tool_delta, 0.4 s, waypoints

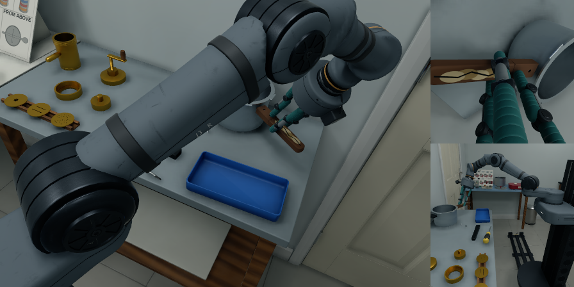R 209 492 604, -24 88 41, -97 -23 -6, 32. Base. Camera 592, 7 69 72, 99 -10 0

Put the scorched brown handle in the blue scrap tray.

R522486485500500500490
